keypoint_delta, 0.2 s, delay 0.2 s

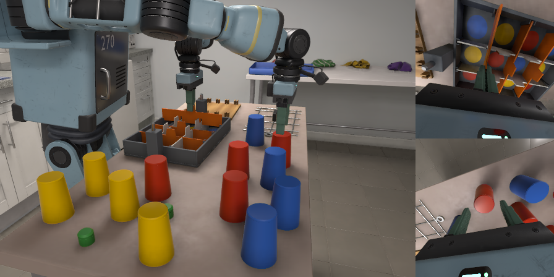R 197 270 764, 0 100 0, -35 0 -94, 67. L -59 288 1001, 0 100 0, -36 0 -93, 2. Base. Camera 386, 0 37 93, 100 1 0

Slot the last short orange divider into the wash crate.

R500500500 L500529500501500505498500496 B500500500
